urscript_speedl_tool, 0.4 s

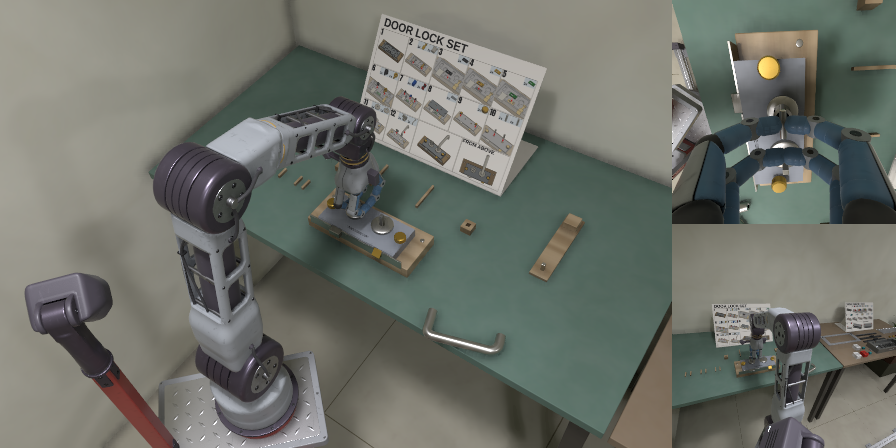R -49 1053 914, 2 100 4, 62 -4 78, 2, tips 19 -9 131, 18 8 131, -18 5 129, -18 -6 128. Base. Camera 1143, -8 77 63, 100 10 0

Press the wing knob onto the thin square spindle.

speedl(in_tool([0.000, 0.000, 0.000, 0.00, 0.00, 0.00]), a=5)
rq_move(225)
set_thumb([0.000, -0.029, 0.008])
set_index([0.001, 0.036, 0.011])
set_middle([0.000, 0.033, 0.011])
set_ring([0.000, -0.032, 0.011])
set_base([0.000, 0.000, 0.000])
